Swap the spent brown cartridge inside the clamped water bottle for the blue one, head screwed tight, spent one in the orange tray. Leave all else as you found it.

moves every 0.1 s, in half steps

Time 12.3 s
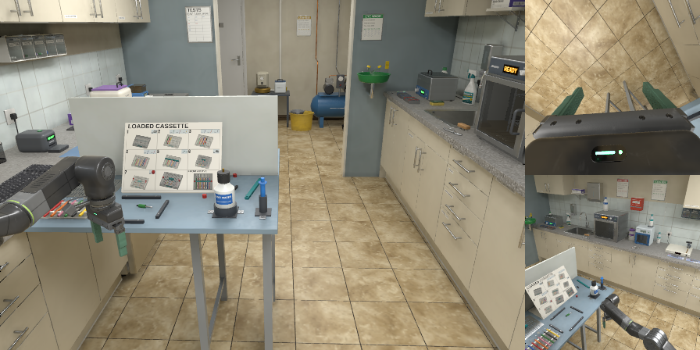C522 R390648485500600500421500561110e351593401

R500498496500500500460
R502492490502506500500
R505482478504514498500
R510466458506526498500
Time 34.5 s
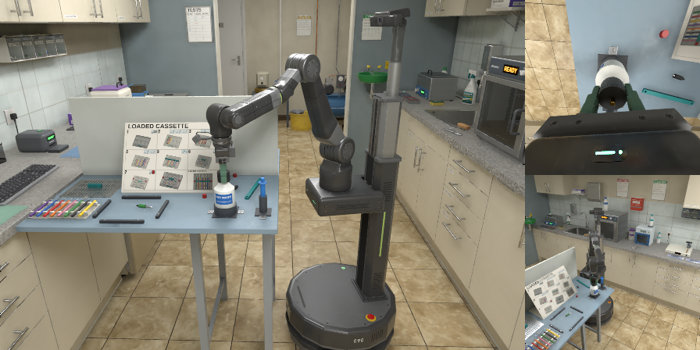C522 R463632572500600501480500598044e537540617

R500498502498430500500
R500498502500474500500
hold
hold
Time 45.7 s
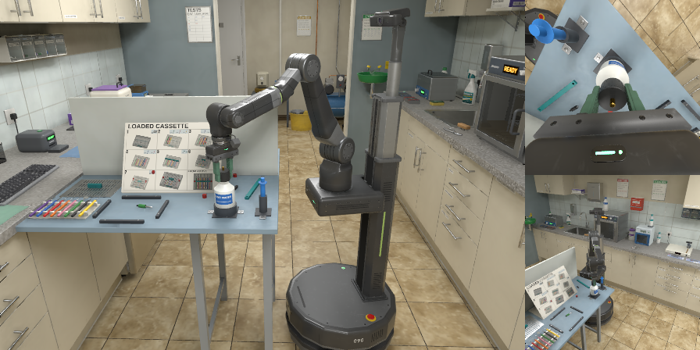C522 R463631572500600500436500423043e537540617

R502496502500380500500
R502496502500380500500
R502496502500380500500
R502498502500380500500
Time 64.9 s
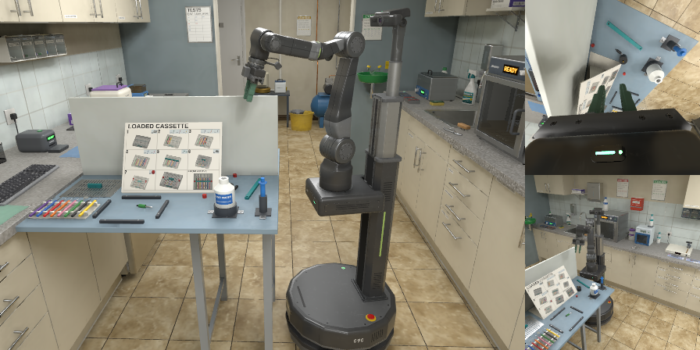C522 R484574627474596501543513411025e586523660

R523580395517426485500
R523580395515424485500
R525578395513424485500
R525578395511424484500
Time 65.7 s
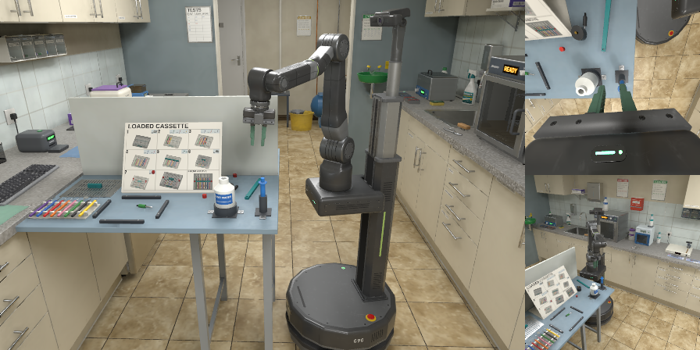C522 R494606583494600501600506505025e568524642

R522572413501436486500
R517566431498448490500
R512558458498470494500
R505548486
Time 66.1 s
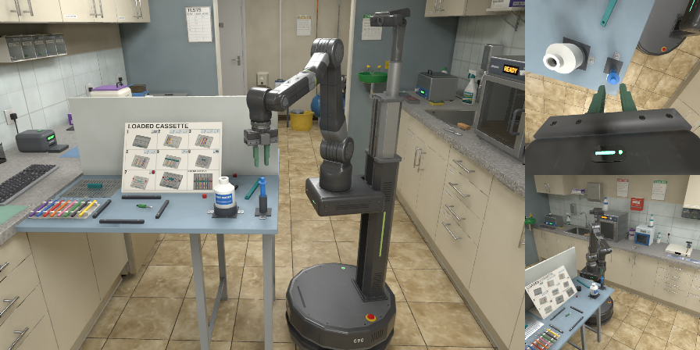C522 R497620570500600501594500535025e561528630

R502526500498498500500
hold
R502500502
hold
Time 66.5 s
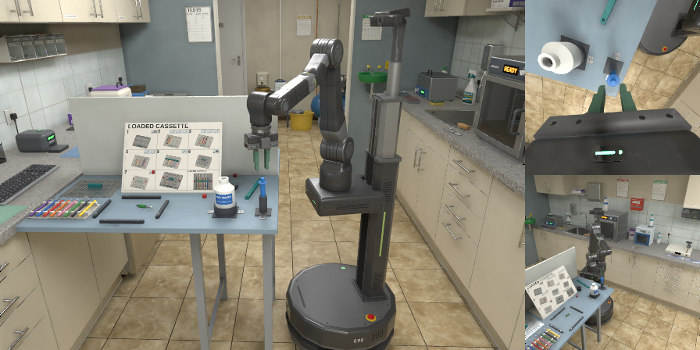C522 R497622570500600500593500536025e560528629

hold
hold
R500500504
R500500506
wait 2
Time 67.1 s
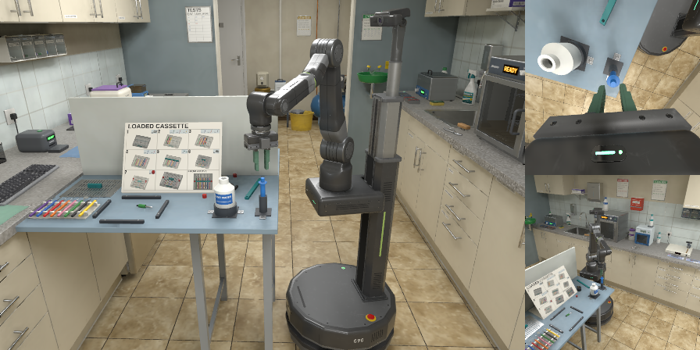C522 R497622571500600500593500536025e560528629

hold
R502514502
R504530500
R504536498
R502534500
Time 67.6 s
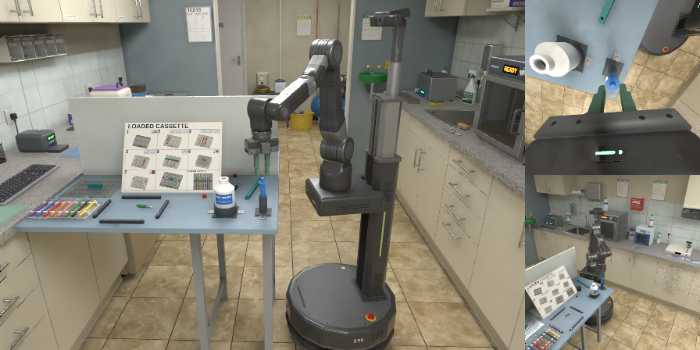C522 R498627570500600500593500536025e559529628

R502532502
R500528502
R502516502
hold
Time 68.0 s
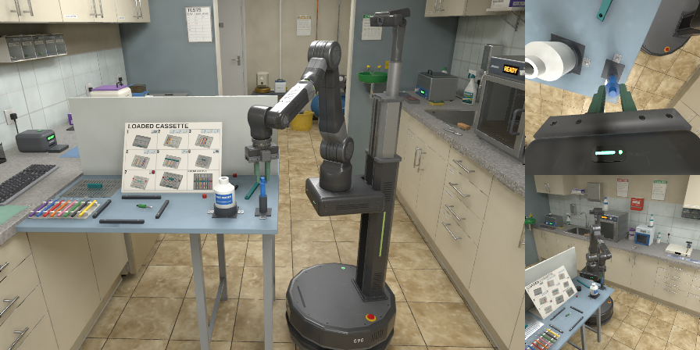C522 R498633570500600500593500536025e558530625

hold
R500498502500500500482
hold
hold
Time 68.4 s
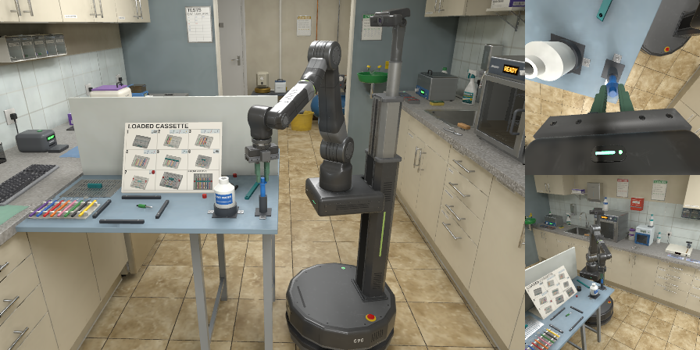C522 R498633570500600500593500536013e557530625

hold
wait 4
R502480502
R502458502
R502432504
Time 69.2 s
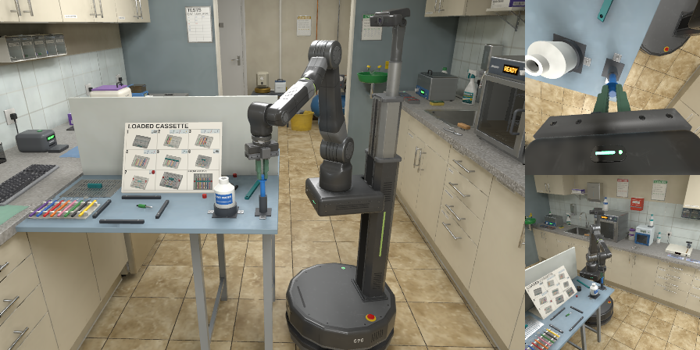C522 R498629570500600500593500536013e559529627

R500414504
R490404504500496500500
R478404503500492500500
R460412502500484498500
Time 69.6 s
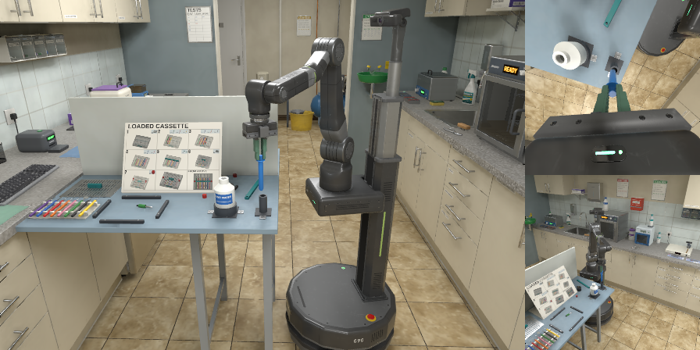C522 R496612571500600500593500538013e561527632

R440422503500478498500
R420440505500472500500
R406456506500468502500
R404478506500470500500
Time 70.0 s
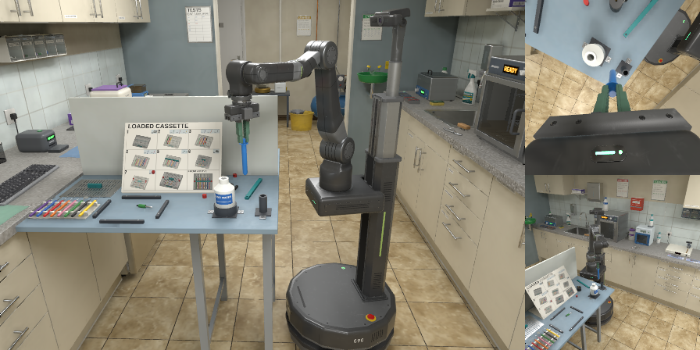C522 R479596571500600500583500556013e553531627

R412494504500474500500
R432500505500480502500
R456500504500486502500
R480498503
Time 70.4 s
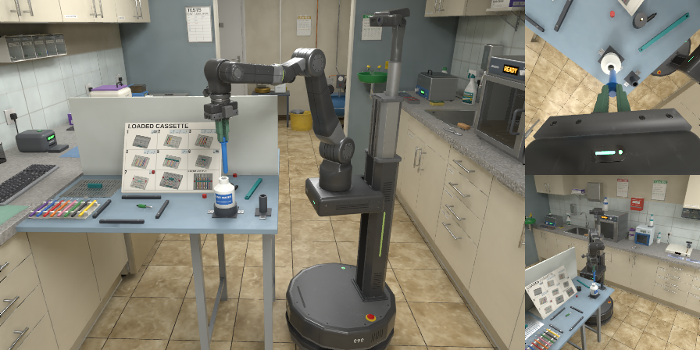C522 R464595572501600500573500569013e542536621

hold
hold
hold
hold
hold
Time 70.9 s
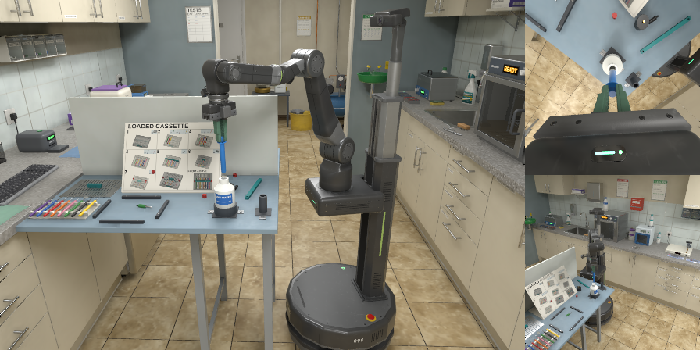C522 R463595571500600500572500569013e541537621

R502512504
R502528506
R502534506
R502534504
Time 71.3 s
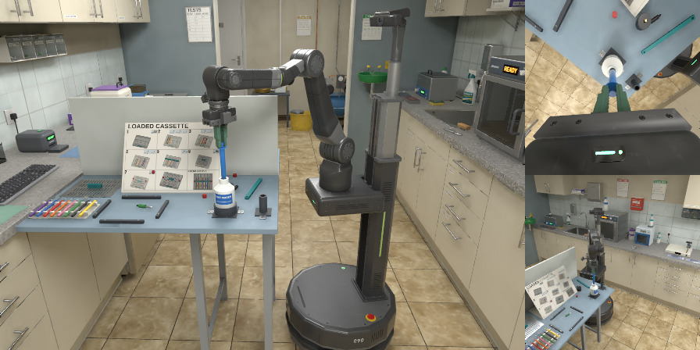C522 R463601572500600500572500569013e541537621

R502540504
R502548502
R502558502
R504566502
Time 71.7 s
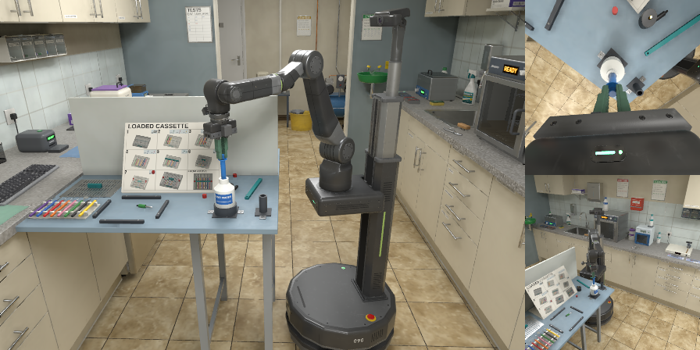C522 R463611572500600500572500569013e540537620

R502570502
R502564502
R502548504
R504532504
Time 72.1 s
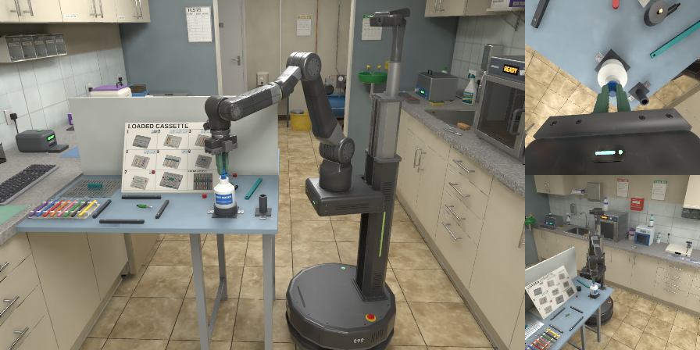C522 R463626572500600500572500569013e538539618

R504522502
R502518502
R502510502
hold
hold
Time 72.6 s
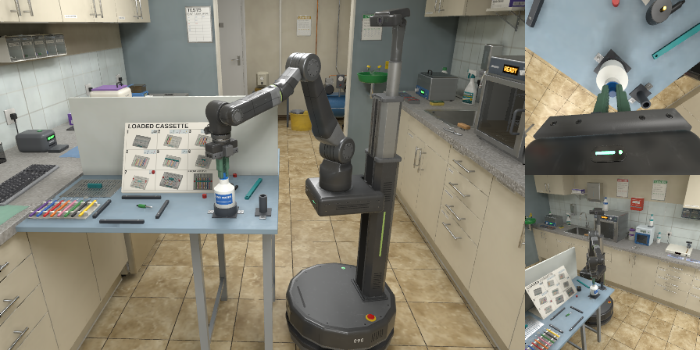C522 R463629572500600500572500569013e537540618

R502500502500500500517
hold
hold
hold
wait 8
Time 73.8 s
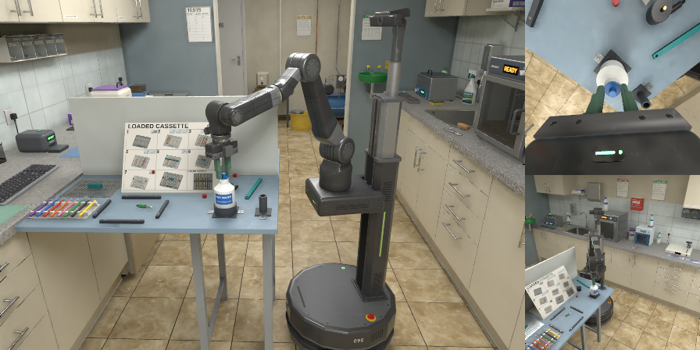C522 R463629572500600500572500569030e537540618

R504480504
R504460504500498500500
R501440512500496500500
R501436524500492500540
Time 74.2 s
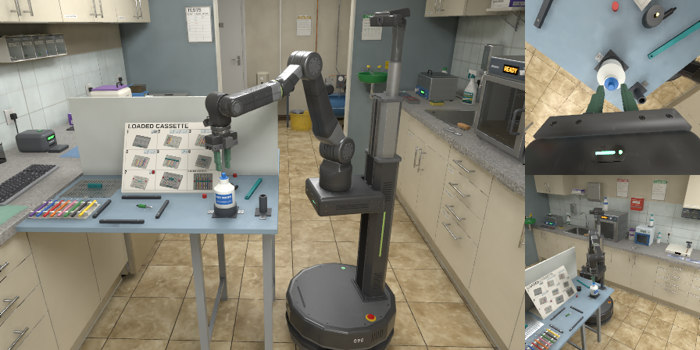C522 R463622573500600500571500570030e539538620

R500458558500480502500
R500488592500468500500
R499504612500462500500
R499510616500460500500
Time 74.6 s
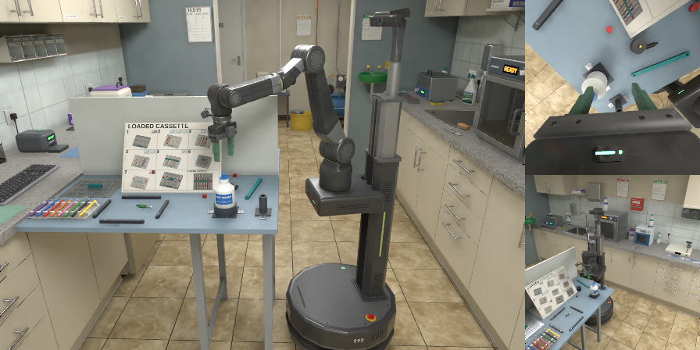C522 R462618590500600500555500583070e543533629

R499516614500458500500
R499526610500456500500
R500554588500456500500
R501580560500458500500
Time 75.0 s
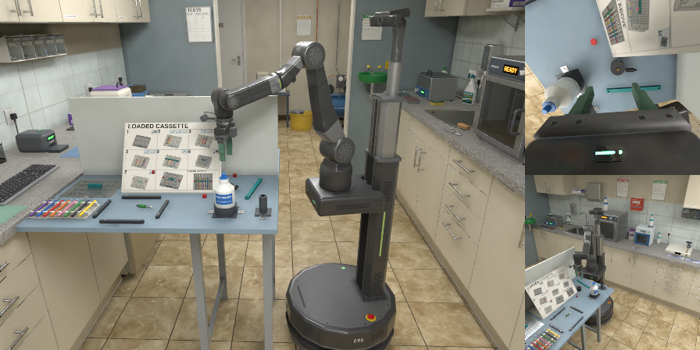C522 R462627614500600499522501598070e544531638

R501590530502464500500
R502584510502472502500
R502564502500482502500
R502542500500488500500
